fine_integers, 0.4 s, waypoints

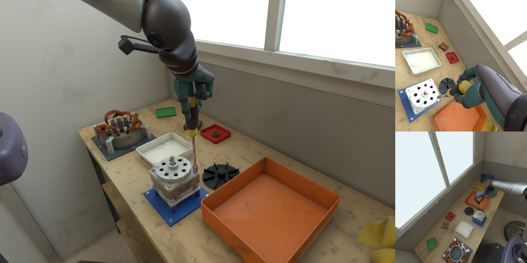R 507 -247 1122, -1 0 -100, 84 54 -1, 25, tips 15 28 124, 23 68 125, 6 68 125, -10 42 56, -22 41 51. Base. Camera 221 -652 1360, 51 69 -51, 78 -62 -5
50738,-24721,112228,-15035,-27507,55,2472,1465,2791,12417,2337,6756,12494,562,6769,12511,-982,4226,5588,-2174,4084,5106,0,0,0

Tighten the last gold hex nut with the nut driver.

50670,-24805,112268,-24510,-19667,87,983,1935,6266,10955,2168,5051,11937,533,5055,11812,-991,4242,5547,-2134,4087,5115,-1,4,-1
